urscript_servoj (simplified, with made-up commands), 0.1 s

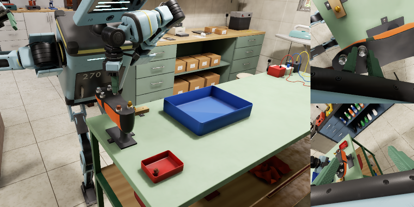R joints 150 114 -28 137 -53 100 60, 201 -403 1181, 86 8 -51, -16 -90 -40, 110. L joints 160 5 -106 100 -55 74 142, 404 -45 975, 1 0 -100, 84 -54 1, 23. Torso joints 321. Base. Camera 1220 -382 1354, -75 49 -45, 53 85 4
right: servoj([2.6208, 1.9825, -0.4814, 2.3868, -0.9303, 1.7398, 1.0397])
right: rq_move(0)
left: servoj([2.7903, 0.0873, -1.8500, 1.7435, -0.9531, 1.2939, 2.4808])
left: rq_move(202)
set_torso([0.321])
set_base([0.000, 0.000, 0.0000])

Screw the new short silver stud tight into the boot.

right: servoj([2.6264, 1.9889, -0.4897, 2.3900, -0.9293, 1.7371, 1.0352])
left: servoj([2.7634, 0.0918, -1.8266, 1.7429, -0.9803, 1.3150, 2.6108])
set_torso([0.323])
set_base([0.000, 0.000, -0.0001])
